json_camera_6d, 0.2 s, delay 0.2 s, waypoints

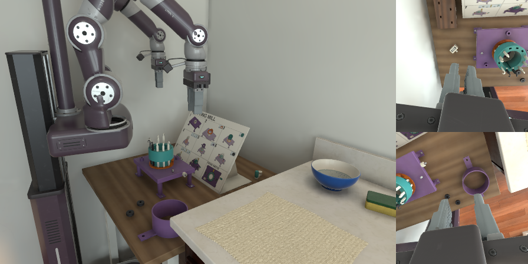R -10 -76 872, -2 95 32, 39 30 -87, 36. L -185 -225 1280, 0 95 32, 38 30 -88, 12. Base. Camera 599, 1 -95 -32
{"right": {"position": [-0.010, -0.076, 0.872], "rotation": [0.922, -0.109, 0.372, 0.387, 0.301, -0.871], "gripper": 0.036}, "left": {"position": [-0.185, -0.225, 1.280], "rotation": [0.926, -0.118, 0.358, 0.377, 0.301, -0.876], "gripper": 0.012}, "base": [0.000, 0.000, 0.000]}

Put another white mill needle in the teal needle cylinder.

{"right": {"position": [-0.012, -0.076, 0.870], "rotation": [0.921, -0.111, 0.373, 0.388, 0.302, -0.871], "gripper": 0.036}, "left": {"position": [-0.188, -0.225, 1.278], "rotation": [0.925, -0.116, 0.363, 0.381, 0.298, -0.875], "gripper": 0.012}, "base": [0.024, 0.018, 0.006]}
